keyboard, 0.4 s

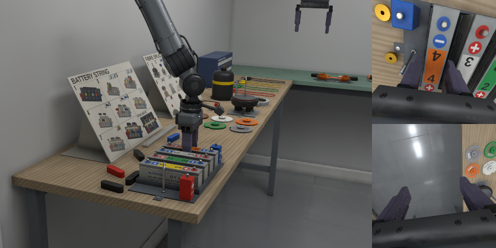R 456 93 1559, 0 100 0, -94 0 34, 94. L 27 454 1255, 0 100 0, -34 0 -94, 44. Base. Camera 516, 1 29 96, 100 -3 0

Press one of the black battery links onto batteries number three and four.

L> a3 r27 w1 e1 x6
